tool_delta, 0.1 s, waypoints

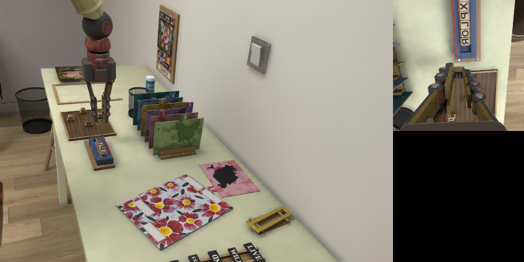R -248 501 1005, 1 100 1, -91 1 -40, 15. Camera 596, 5 46 89, 99 -11 0

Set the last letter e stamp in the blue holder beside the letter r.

R528514505499501498496
